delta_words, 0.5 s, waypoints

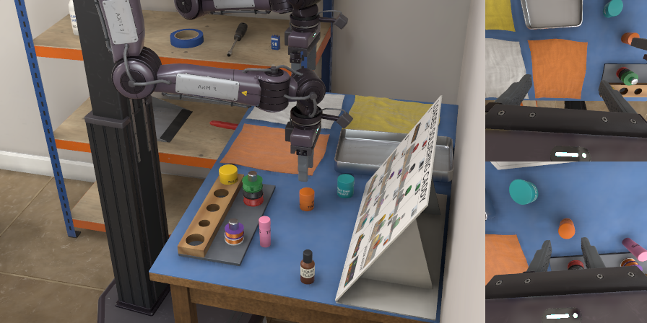R 108 867 1318, 0 100 1, -28 1 -96, 48. L 119 731 1530, 0 100 0, -37 0 -93, 110. Base. Camera 1755, -2 54 84, 100 4 0

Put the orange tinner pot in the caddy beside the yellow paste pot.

R right 3 down 24 near 2 tipaway 0 L right 0 B500500500
